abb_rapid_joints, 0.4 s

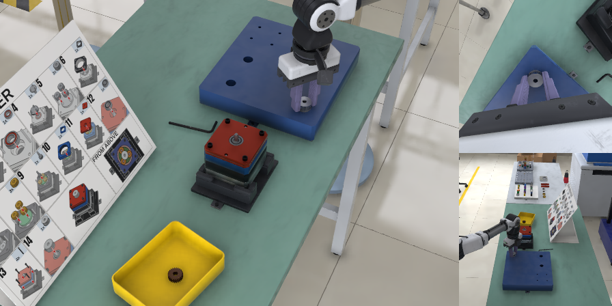R joints 52 97 -88 115 97 -88 91, 683 48 60, 0 1 -100, 46 89 1, 28. Torso joints 615. Camera 203 979 1024, 39 -55 -73, -81 -59 1
MoveAbsJ [51.8,96.7,-88.5,114.9,96.9,-88.1,90.5], vmax, fine, tool0;
g_MoveTo 28.0;
Set_torso [615.0];

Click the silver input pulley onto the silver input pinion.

MoveAbsJ [51.1,98.4,-85.2,114.0,99.7,-90.4,90.7], vmax, fine, tool0;
g_MoveTo 0.0;
